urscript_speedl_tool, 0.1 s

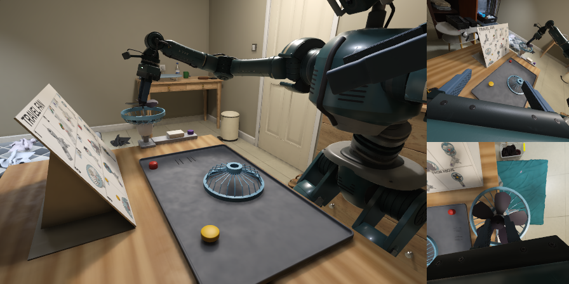R -267 168 899, -24 96 -16, -56 0 83, 28. L 142 14 252, -74 44 52, 54 -9 84, 110. Base. Camera 362, 1 36 93, 100 -2 0

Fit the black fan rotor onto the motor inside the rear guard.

speedl(in_tool([-0.003, 0.003, 0.021, 0.00, 0.00, 0.00]), a=5) # right
rq_move(202) # right
speedl(in_tool([0.000, 0.000, 0.000, 0.00, 0.00, 0.00]), a=5) # left
rq_move(0) # left
set_base([0.000, 0.000, 0.00])
